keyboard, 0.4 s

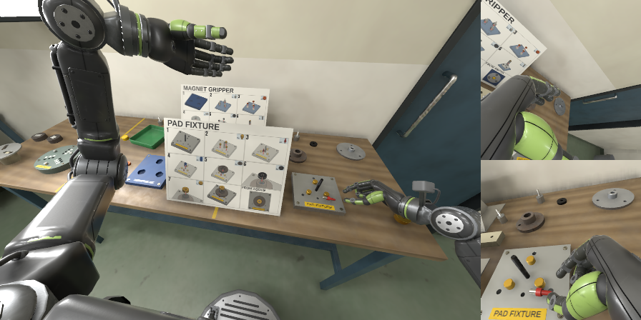R 360 458 307, -69 68 26, 38 3 92, 12, tips 15 29 124, 15 67 126, 6 44 74, -9 40 66, -21 39 60. L -31 55 389, 99 7 -8, -4 -42 -91, 96, tips 15 12 123, 21 -106 124, 4 -106 125, -13 -107 122, -28 -104 102. Base. Head 10 44. Camera 1430, 0 69 72, 100 0 0

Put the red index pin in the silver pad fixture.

R> d8 f10 w5 i2 q6 j1 x1
